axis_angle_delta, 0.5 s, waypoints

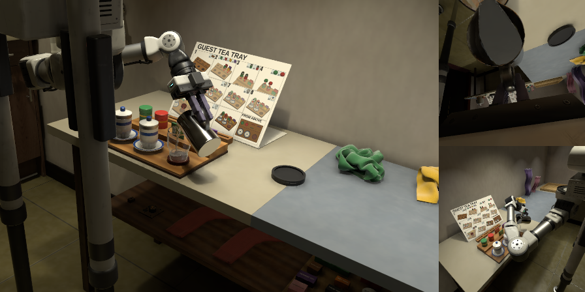R 542 -72 192, -15 -69 -71, 98 -21 0, 15. Base. Camera -326 -719 611, 75 51 -42, 59 -80 7

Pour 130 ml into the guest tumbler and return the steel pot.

position: 0.0 0.2 0.3; rotation: -0.96 0.27 -0.01 1.9; gripper: 0.0
